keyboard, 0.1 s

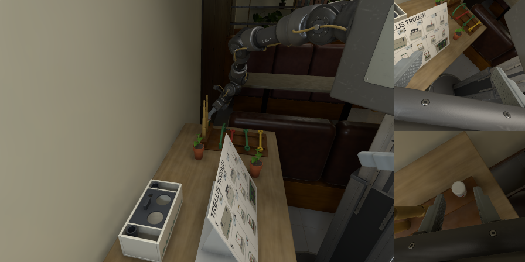R 93 561 1236, -50 81 30, 51 0 86, 45. L 306 178 281, -11 54 83, 92 -25 29, 110. Camera 695, 0 49 87, 100 0 0

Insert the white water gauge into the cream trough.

R> a3 f4 w2
